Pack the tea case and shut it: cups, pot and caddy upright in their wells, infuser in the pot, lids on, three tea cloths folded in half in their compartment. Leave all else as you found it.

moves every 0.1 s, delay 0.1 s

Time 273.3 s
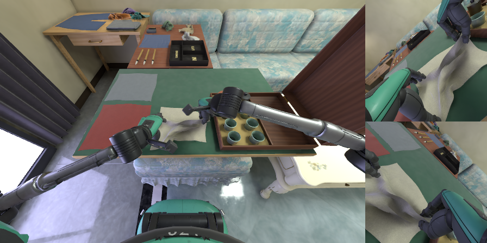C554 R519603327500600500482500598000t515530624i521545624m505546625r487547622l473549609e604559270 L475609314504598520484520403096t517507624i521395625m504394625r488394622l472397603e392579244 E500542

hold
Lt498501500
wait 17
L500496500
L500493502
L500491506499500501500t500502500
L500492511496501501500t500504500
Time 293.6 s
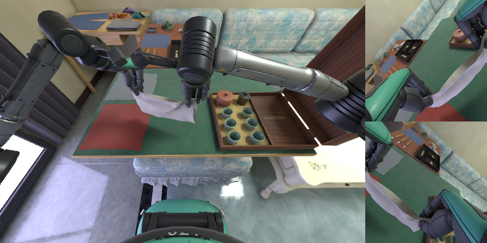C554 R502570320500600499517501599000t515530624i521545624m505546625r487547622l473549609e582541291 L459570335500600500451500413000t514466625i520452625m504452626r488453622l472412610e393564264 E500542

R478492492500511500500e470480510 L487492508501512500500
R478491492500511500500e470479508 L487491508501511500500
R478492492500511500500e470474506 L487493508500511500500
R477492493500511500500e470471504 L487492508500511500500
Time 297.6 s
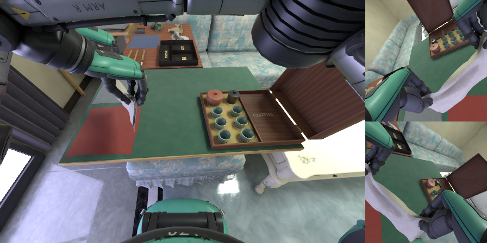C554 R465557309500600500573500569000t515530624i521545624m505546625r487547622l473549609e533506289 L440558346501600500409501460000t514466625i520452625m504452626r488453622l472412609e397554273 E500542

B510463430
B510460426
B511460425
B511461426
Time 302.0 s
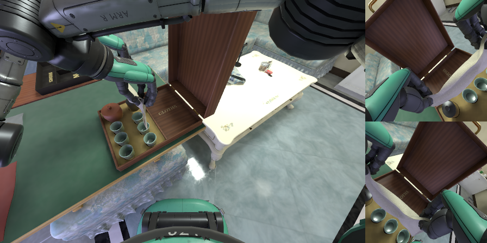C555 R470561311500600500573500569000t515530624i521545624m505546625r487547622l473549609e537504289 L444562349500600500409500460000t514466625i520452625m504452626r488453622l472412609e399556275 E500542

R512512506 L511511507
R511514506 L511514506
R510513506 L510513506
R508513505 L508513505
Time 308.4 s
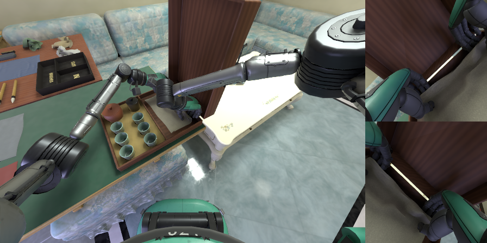C554 R502606333500600500572500569025t515525624i521568626m504563624r487568622l472569609e560524296 L477605371528594519413533463028t515475624i521432626m504432625r487434622l473429610e421576276 E500542

R502500501m500510502
R503498503 L502497501r500499500
R504495504m500511503 L504495502
R505494505 L504494503
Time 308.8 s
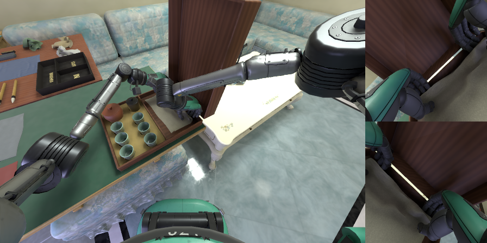C554 R502605334500600500572500569028t515525624i521568625m504567624r487569622l472571609e560524296 L478605372528594519413533463028t515475624i521431625m504432625r488431622l472429610e421576276 E500542

R504494504500500500500m499507502 L504494503
R503493504 L504493502
R503492504 L503491501
R501490502 L501489501
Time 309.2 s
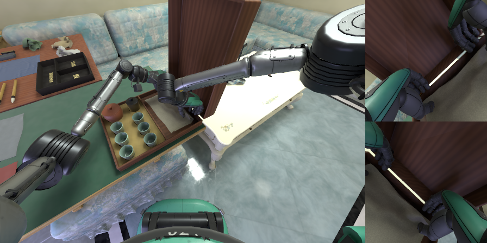C554 R503603335500600500572500569031t515525624i521568625m504573626r487569622l472571609e561522296 L479602373528594518413533463028t515475624i521431625m504432625r488431622l472429610e422574278 E500542

R499487500m500499500 L499487500
R498486498m501495499 L498487499
R498486497m501494499 L497487498
R496486497 L495486497499500502500
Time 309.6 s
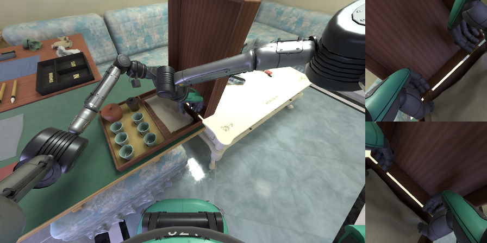C554 R503597335500600500572500569030t515525624i521568625m504572626r487569622l472571609e562520295 L479597373528594519413533463028t515475624i521431625m504432625r488431622l472429610e421573278 E500542

R494485496 L493484495497500504500
R492484493 L491484494496500506500
R490484491 L489483493496500507500
R489484490 L488484493495500508500
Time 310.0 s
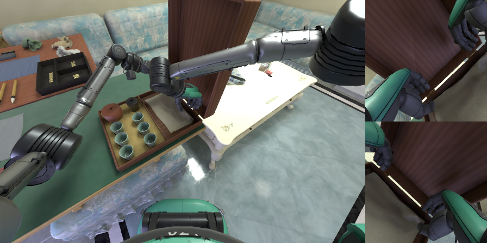C554 R500591333500600500572500569029t515525624i521568625m504569626r487569622l472571609e561517295 L475590370522596515411526462028t515475624i521431625m504432625r488431622l472429610e419570279 E500542

R489484490 L489484493495500508500
R489484491 L489484493495500507500
R489484491 L489484493495500507500
R488484490 L489484493495500507500
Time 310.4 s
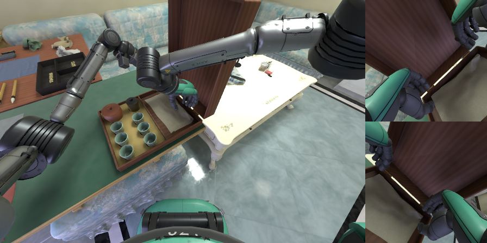C554 R496585329500600500572500569029t515525624i521568625m504569626r487569622l472571609e559514294 L471585367512599508409515460028t515475624i521431625m504432625r488431622l472429610e416565281 E500542

R489484490 L489485493495500507500
R491486492 L490487494496500506500
R493489494 L492489495497500505500
R496494496 L496494497498500503500
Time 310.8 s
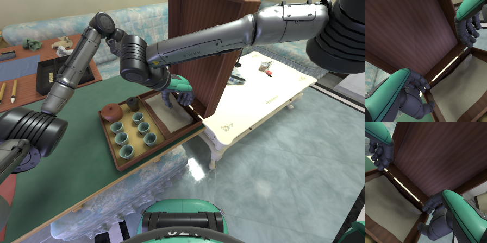C554 R491578325500600500572500569029t515525624i521568625m504569626r487569622l472571609e556511294 L465578364502600501409502460028t515475624i521431625m504432625r488431622l472429610e414560283 E500542

hold
R500500500
hold
L501501500
L503505501500499500500e499499499
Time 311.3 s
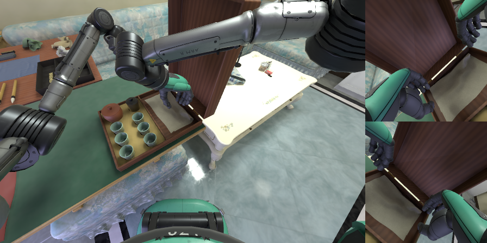C554 R491577324500600500572500569029t515525624i521568625m504569626r487569622l472571609e555510294 L465577363500600500409500459028t515475624i521431625m504432625r488431622l472429610e414559284 E500542

L505511502500498500500
L507516503500497500500
L508521503500496500500
L509521503500496500500
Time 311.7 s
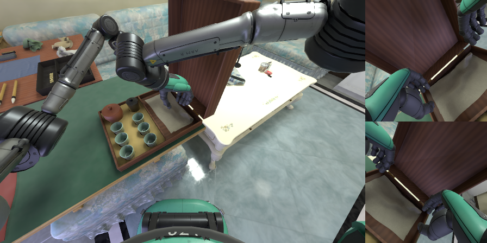C554 R491578324500600500572500569029t515525624i521568625m504569626r487569622l472571609e555511294 L467582364500600500410500457028t515475624i521431625m504432625r488431622l472429610e415560284 E500542

L509520503500496500500
L509520503501496500500
L508520503501496500500
L508521503500496500500
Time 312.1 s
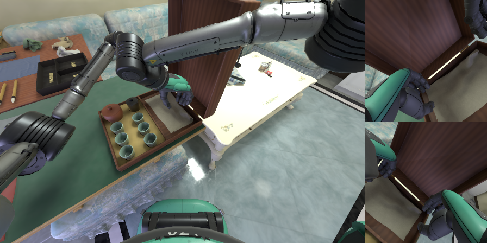C554 R491578324500600500572500569029t515525624i521568625m504569626r487569622l472571609e555511294 L470591366500600500412500452028t515475624i521431625m504432625r488431622l472429610e417564283 E500542

L508520503500496500500
L506517502500496500500
L504513501
L502510501
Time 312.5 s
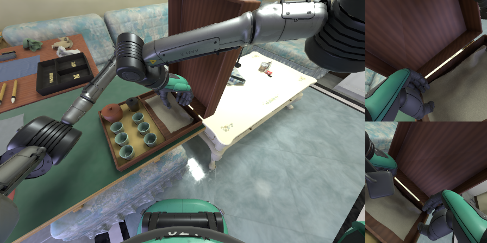C554 R491578324500600500572500569029t515525624i521568625m504569626r487569622l472571609e555511294 L473599367500600499415500447028t515475624i521431625m504432625r488431622l472429610e419567282 E500542

L501508500
L500508500
L500508500
L500508499
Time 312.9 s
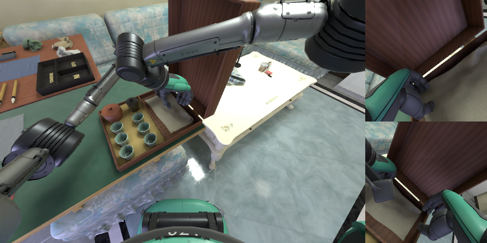C554 R491578324500600500572500569029t515525624i521568625m504569626r487569622l472571609e555511294 L474603368500600500416500446028t515475624i521431625m504432625r488431622l472429610e420568281 E500542

L500506499
L500504500
hold
hold
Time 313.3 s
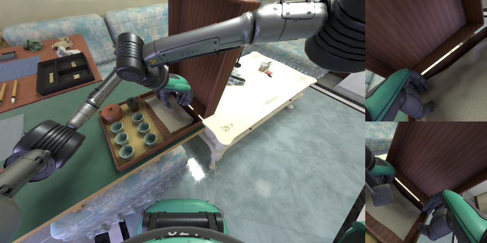C554 R491578324500600500572500569029t515525624i521568625m504569626r487569622l472571609e555511294 L474606368500600500416500446028t515475624i521431625m504432625r488431622l472429610e420569281 E500542

hold
L500501500
L500503500
hold
hold
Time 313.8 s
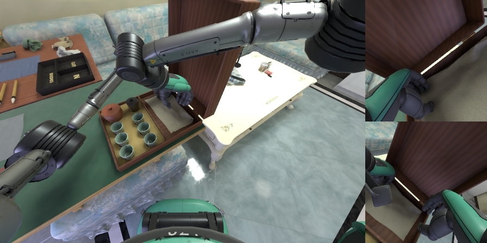C554 R491578324500600500572500569029t515525624i521568625m504569626r487569622l472571609e555511294 L474607368500600500416500446028t515475624i521431625m504432625r488431622l472429610e420569281 E500542

Lr500502500l500502500
Lt501495500i500502500m500501500r500505500l500505500
Lt501491498i500504499m500502499
L500500500t501491498i500504499m500503499r500504500l500504500
L501500500t500495499r500503500l500503500
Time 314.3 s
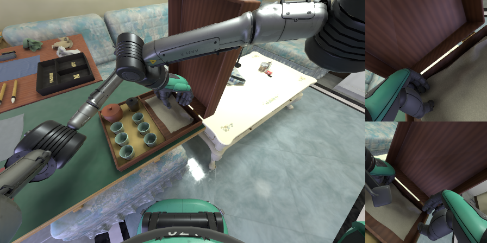C554 R491578324500600500572500569029t515525624i521568625m504569626r487569622l472571609e555511294 L474607368500600500416500446023t515471624i521433625m504432625r488435622l472433610e420569281 E500542

L503500501t499507502i500497501m500498501r500495500l500495500
L504500502
L504500502
L505499503
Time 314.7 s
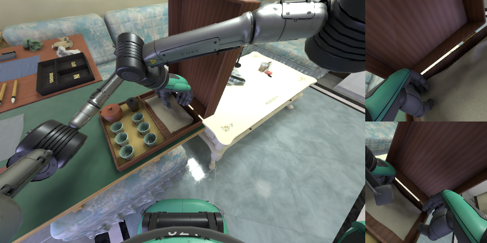C554 R491578324500600500572500569029t515525624i521568625m504569626r487569622l472571609e555511294 L475608368500600500416500446024t515472624i521433625m504432625r488433622l472431610e421569281 E500542

L504499503
hold
L501500500
L500500500
hold
L500497500m500498500
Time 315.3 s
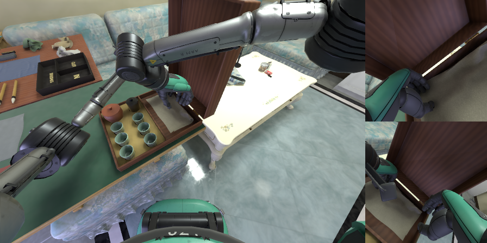C554 R491578324500600500572500569029t515525624i521568625m504569626r487569622l472571609e555511294 L476608369500600500416500446027t515474625i521432625m504433625r488431622l472429610e423569282 E500542

L499493499i500501500m500499500r500501500l500501500
L496492498501500499500
L491493496503500498500t500498500r500502500l500502500
L487496494504500497500t501496499i500501500r500505500l500505500
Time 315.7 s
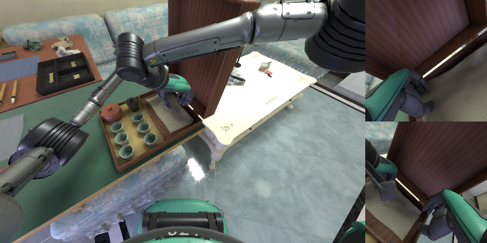C554 R491578324500600500572500569029t515525624i521568625m504569626r487569622l472571609e555511294 L476605369501600500416501446028t515475625i521433625m504431625r488432622l472430610e422569282 E500542

L484497493505500496500t500498500r500502500l500502500
L482499493506499495500t500498500r500502500l501501500
L482499493506499495500t500495499i500502500m500501500r500501500l501501500
L482500492506500496500t500498500i500503500m500503500
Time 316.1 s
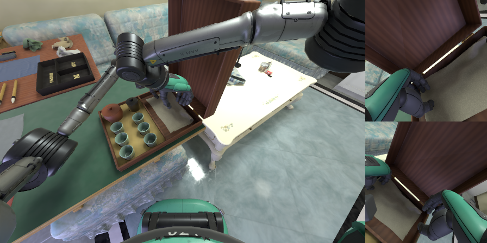C554 R491578324500600500572500569029t515525624i521568625m504569626r487569622l472571609e555511294 L470604367505600507416508446024t515472624i521433625m504432625r488435622l472433610e414572276 E500542

L482500492506500496500t500498500i500504500m500505500r500502500l500503500
L483501493506499495500m500505500r500502500
L484502494505499495500t500499500i500501500m501500500
L489504495503500497500t500494498i500503499m500500499
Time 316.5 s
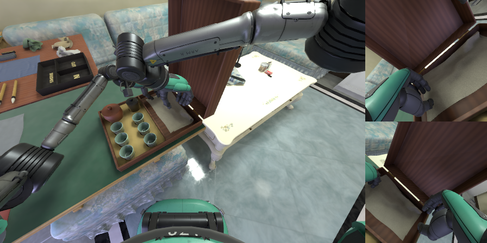C554 R491578324500600500572500569029t515525624i521568625m504569626r487569622l472571609e555511294 L462604364513598517418520447017t515469624i521437625m504436625r488437622l473435610e407576267 E500542

L495505497t500499500i500501500m500501500
L499506499t500496499i500503500
L500506500500500500500t501492498i500504499m500503500
L500505500t500502501i500499500m500501500
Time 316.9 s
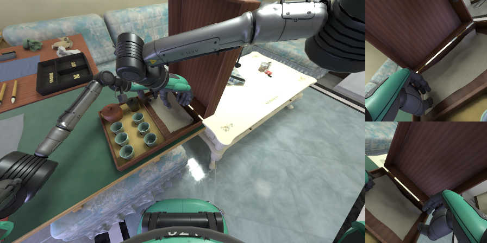C554 R491578324500600500572500569029t515525624i521568625m504569626r487569622l472571609e555511294 L459606362515597520418524447014t515466624i521439625m504436625r488438622l473436610e405577264 E500542

hold
hold
Lt500505501
Lt500505501
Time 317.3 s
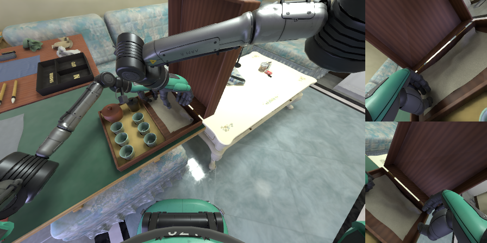C554 R491578324500600500572500569029t515525624i521568625m504569626r487569622l472571609e555511294 L459607363515597520418524448012t515465624i521438625m504438625r488438622l473436610e405578264 E500542

L500501500t500505501
L501501501t500505501
L503501501t500505501
L504502502t500505501
L505502503
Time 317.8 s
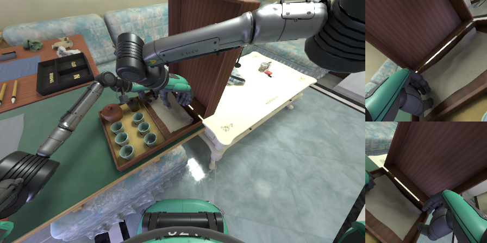C554 R491578324500600500572500569029t515525624i521568625m504569626r487569622l472571609e555511294 L460607363515597520418524447015t515468624i521438625m504438625r488438622l473436610e405578264 E500542

L505502503
L505502503
L505503504
L506503504
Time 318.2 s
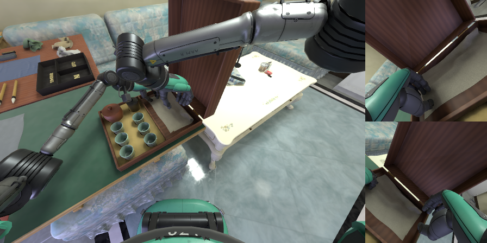C554 R491578324500600500572500569029t515525624i521568625m504569626r487569622l472571609e555511294 L462607364515597520418524447017t515470625i521438625m504438625r488438622l473436610e407577266 E500542

L506503503t500501500
L506503503
L505503503t501500500
L504502502
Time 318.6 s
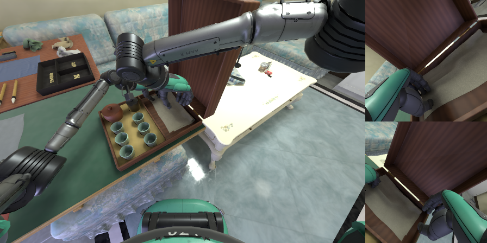C554 R491578324500600500572500569029t515525624i521568625m504569626r487569622l472571609e555511294 L464607366515597520418524447017t514470624i521438625m504438625r488438622l473436610e408577267 E500542

hold
L501502501t501500500
Lt501498500r500503500l500503500
L501502500t501494499i500502500m500501500r500505500l500505500
Lt501490497i500505498m500502499
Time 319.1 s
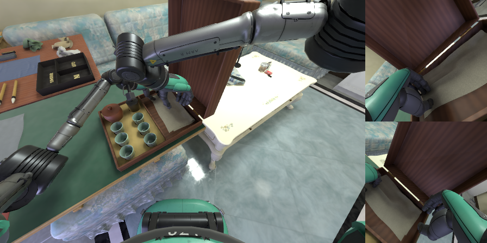C554 R491578324500600500572500569029t515525624i521568625m504569626r487569622l472571609e555511294 L464607366515597520418524447015t515468624i521438625m504438625r488439622l472437610e409577268 E500542

Lm500503499r500503500l500503500
Lt500496499i500502499r500502500
Lt499507503i500496502m500498501r500495500l500495500
hold
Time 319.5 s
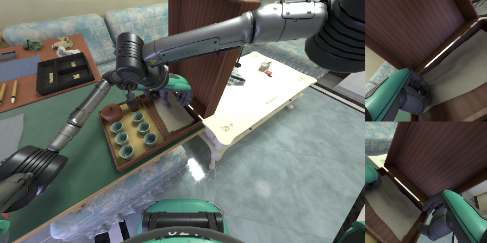C554 R491578324500600500572500569029t515525624i521568625m504569626r487569622l472571609e555511294 L465608366515597520418524447003t516460622i521442624m504441624r488443622l472441610e409577268 E500542

Lt500507502
Lt500505501
Lt500505501
Lt500505501
L500499500t500506501
L500496500
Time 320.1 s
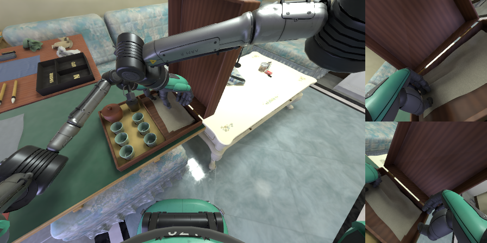C554 R491578324500600500572500569029t515525624i521568625m504569626r487569622l472571609e555511294 L465607366515597520418524447012t515466624i521439626m504438625r488437622l472436610e409577268 E500542

L500493500t501505501
L500491500t500501500
L500490500t500498500
L500490500i500499500
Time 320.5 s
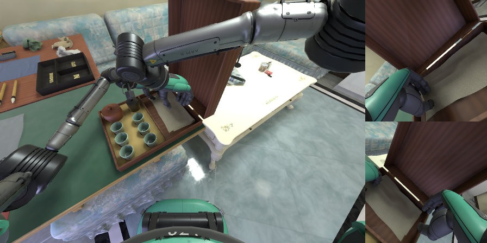C554 R491578324500600500572500569029t515525624i521568625m504569626r487569622l472571609e555511294 L465605366515597520418524447018t515471625i521439626m504438625r488437622l472436610e409577268 E500542

L500488500500501501500l500499500
L500486499498502502500l500500499
L500483498497503503500t500501500i500498500m500498500r500498500l500498500
L500480498496503504500t500499500i500501500m499500500r500500499l500500499
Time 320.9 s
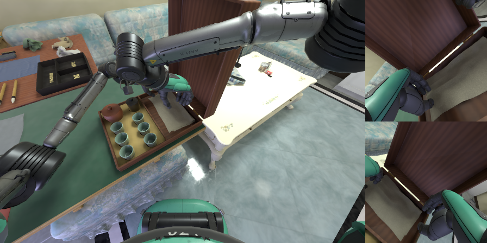C554 R491578324500600500572500569029t515525624i521568625m504569626r487569622l472571609e555511294 L465600366514597519417522448016t515469625i521438626m504438625r488437622l472435609e409575270 E500542

L501478498495504504500t500502500i500498500m500497500r500497500l500497500
L501478498495505504500t500500499i500501500m500501500r500501500l500501500
L501478498495505504500t500504500i500496500m500497500r500497500l500497500
L501478498495504505500t500500499i500499500m500501500r500501500l500501500
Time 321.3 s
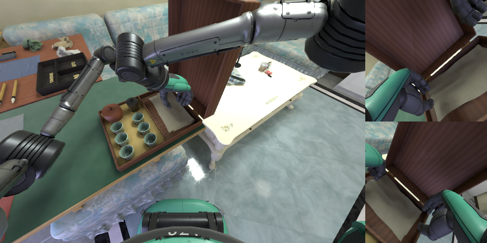C554 R491578324500600500572500569029t515525624i521568625m504569626r487569622l472571609e555511294 L465592365510599513414515451018t515470625i521437626m504436625r488436621l472434609e410569275 E500542

L501478498495504505500t500504500i500496500m500496500r500496500l500496500
L500478499495504504500t500500499i500500499m500499500r500499500l500499500
L500480499495504504500t500504500i500497500m500496500r500496500l500496500
L501484498496503503500
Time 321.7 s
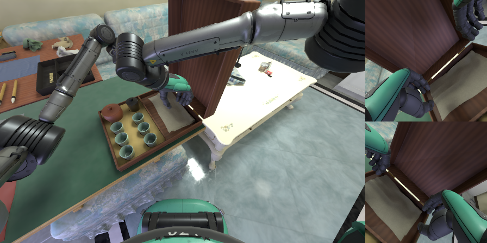C554 R491578324500600500572500569029t515525624i521568625m504569626r487569622l472571609e555511294 L465582364503600504410505457023t515472624i521434625m504434625r488434622l472432609e412562281 E500542

L501490499498502502500
hold
hold
L500500499
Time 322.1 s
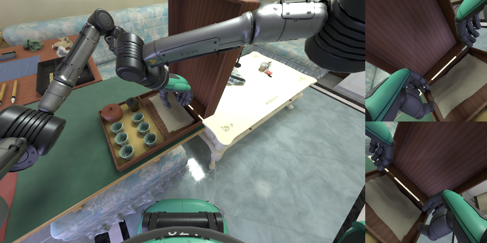C554 R491578324500600500572500569029t515525624i521568625m504569626r487569622l472571609e555511294 L465577363500600500408500460028t515475624i521432625m504432625r488431622l472429609e414559284 E500542

hold
B500501501
B497505505
B493513512
B489522520
